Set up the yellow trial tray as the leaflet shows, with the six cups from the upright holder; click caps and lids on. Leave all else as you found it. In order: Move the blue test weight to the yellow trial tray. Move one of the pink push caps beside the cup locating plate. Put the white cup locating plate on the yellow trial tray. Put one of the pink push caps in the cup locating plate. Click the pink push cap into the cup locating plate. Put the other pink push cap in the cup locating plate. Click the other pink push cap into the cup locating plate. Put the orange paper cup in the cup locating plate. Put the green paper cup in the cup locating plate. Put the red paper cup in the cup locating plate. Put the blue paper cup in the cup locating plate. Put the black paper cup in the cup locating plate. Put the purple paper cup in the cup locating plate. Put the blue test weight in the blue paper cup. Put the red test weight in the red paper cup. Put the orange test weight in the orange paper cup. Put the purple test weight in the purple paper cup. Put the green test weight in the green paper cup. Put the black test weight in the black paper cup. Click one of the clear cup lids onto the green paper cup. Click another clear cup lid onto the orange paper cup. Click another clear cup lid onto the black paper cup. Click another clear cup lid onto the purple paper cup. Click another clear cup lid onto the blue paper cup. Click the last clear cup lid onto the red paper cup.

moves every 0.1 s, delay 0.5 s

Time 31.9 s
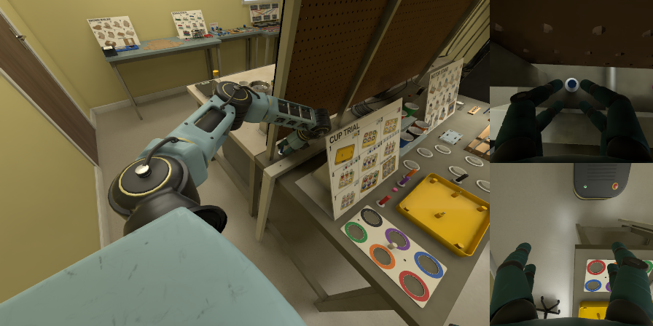C548 R600607228500600500443500582112t519434631i519566631m481566631r481434631e594532154 L545631387473588538582500558024t519520631i519480631m481480631r481520631e490557347 E555548

Lt500495500i500504500m500505500r500495500
hold
Lt500495500i500504500m500505500r500495500
Lt500495500i500504500m500505500r500495500
Lt500495500i500504500m500505500r500495500
Lt500495500i500504500m500505500r500495500
Lt500500499i500499500m500505500r500495500
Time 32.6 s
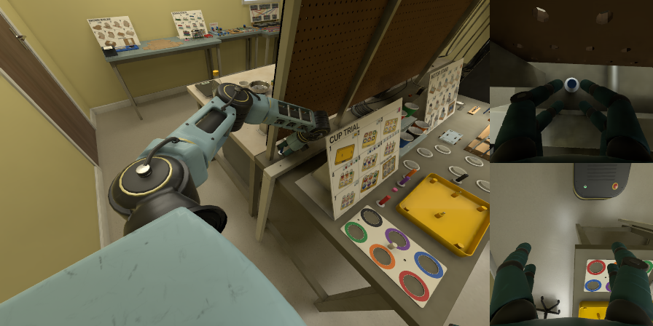C548 R600607228500600500443500582112t519434631i519566631m481566631r481434631e594532154 L545632387473588538582500558020t519518631i519482631m481482631r481518631e490557347 E555548

Lt500501500m500505500r500495500
Lm500505500r500495500
Lt500499500i500502500m500501500r500499500
Lt500494497i500510497m500507496r500493496
Lt500489495i500517493m500515492r500486492
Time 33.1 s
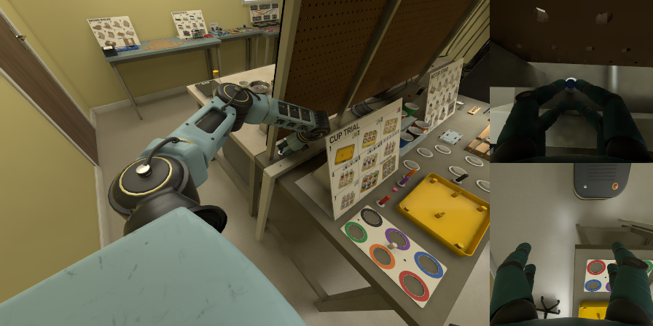C548 R600607228500600500443500582112t519434631i519566631m481566631r481434631e594532154 L545632387473588538582500558010t519512632i519486631m481489631r481511631e490557347 E555548

Lt500486494i500520491m500519490r500482490
Lt500488495
L499497499m500517491
L499494499
L500490499
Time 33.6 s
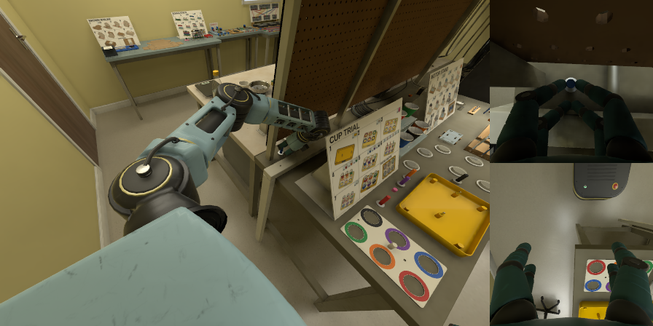C548 R600607228500600500443500582112t519434631i519566631m481566631r481434631e594532154 L545632387473588538582500558010t519512631i519486631m481493631r481507631e490557347 E555548

L500487499
L501485499500501500500
L501484498
L501486498500502500500
L500491498
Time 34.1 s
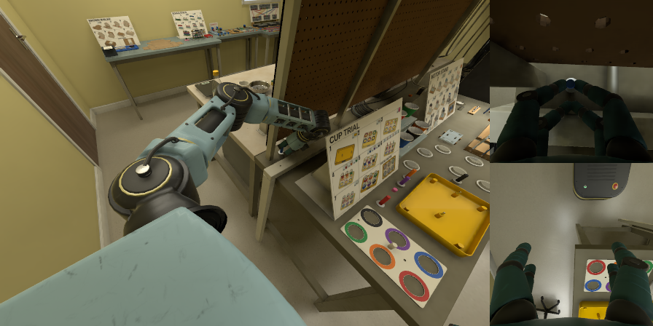C548 R600607228500600500443500582112t519434631i519566631m481566631r481434631e594532154 L545631387473588538582500558007t519510630i519487631m481495630r481506630e490557347 E555548

hold
hold
hold
L503491497500502500500
L507483494499504499500
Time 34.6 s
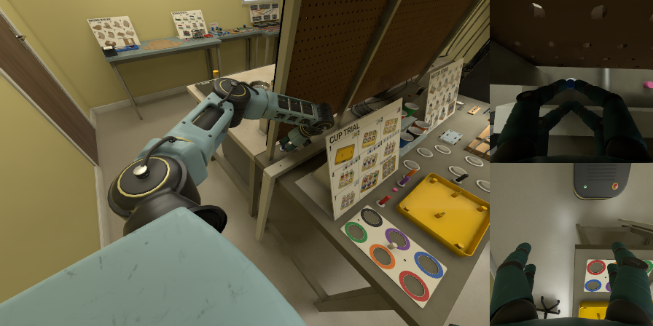C548 R600607228500600500443500582112t519434631i519566631m481566631r481434631e594532154 L545625387474588538583500556007t519510630i519487631m481495630r481506630e489555347 E555548

L510476492499507499500
L510475491498508499500
L510473490498510499500
L509472489497511499500
L506472487497513499500
L503472486497514499500
